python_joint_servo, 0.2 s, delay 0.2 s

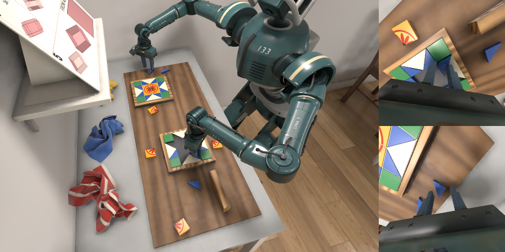R joints 69 80 -82 91 -93 78 -28, 408 -497 51, -1 0 -100, 62 -79 -1, 40. L joints 77 40 -89 109 78 -86 16, 414 140 53, -1 0 -100, 81 59 -1, 27. Torso joints 330. Base. Camera 652 602 842, -26 -58 -77, -91 42 -1
right.servo_j([1.210, 1.403, -1.425, 1.583, -1.630, 1.368, -0.485])
right.gripper.move(0.040)
left.servo_j([1.336, 0.699, -1.559, 1.910, 1.361, -1.502, 0.279])
left.gripper.move(0.027)
torso.move(0.330)
base.move(0.000, 0.000, 0.000)

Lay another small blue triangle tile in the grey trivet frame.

left.servo_j([1.327, 0.706, -1.565, 1.910, 1.349, -1.492, 0.276])
left.gripper.move(0.017)
